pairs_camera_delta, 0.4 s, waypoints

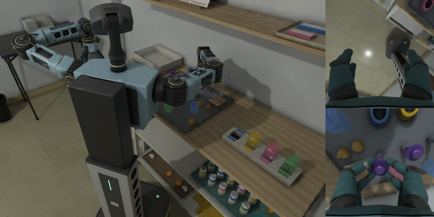R 244 -164 1458, 0 78 63, -40 -58 72, 22, tips 19 -19 130, 19 20 130, -19 19 130, -19 -18 130. L -404 -263 1298, 0 78 62, 94 21 -27, 112, tips 19 66 131, 19 -66 131, -19 -66 131, -19 66 131. Base. Camera 893, 0 -78 -62

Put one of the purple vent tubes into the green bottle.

R: position x=+30 y=-21 z=-87 rotation rx=-0.1 ry=+0.0 rz=+0.1 grip=-15 thumb thumb_x=+0 thumb_y=+7 thumb_z=-2 index index_x=+0 index_y=-13 index_z=-4 middle middle_x=+0 middle_y=-14 middle_z=-5 ring ring_x=+0 ring_y=+13 ring_z=-5 | L: position x=-1 y=+0 z=+0 rotation rx=+0.1 ry=+0.0 rz=+0.0 | base forward=+0 left=+0 turn_left=+0.0
